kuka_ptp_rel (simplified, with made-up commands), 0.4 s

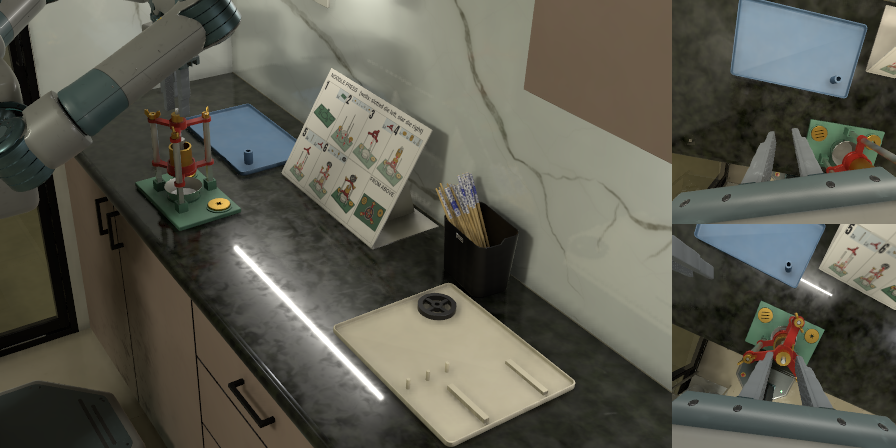R joints 121 9 -105 102 119 -76 68, 503 54 250, 0 0 -100, 30 -95 0, 41. L joints 106 49 -98 107 -79 91 -103, 581 279 197, 0 -1 -100, 34 -94 0, 31. Torso joints 669. Base. Camera -241 -1807 1140, 46 72 -52, 85 -53 1

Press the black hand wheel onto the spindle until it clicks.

R: PTP_REL {A1 3.18, A2 6.61, A3 -2.66, A4 0.48, A5 1.15, A6 -2.89, A7 0.64}
R: GRIP(44.8)
L: PTP_REL {A1 0.01, A2 -0.11, A3 0.00, A4 -0.10, A5 0.03, A6 0.04, A7 0.00}
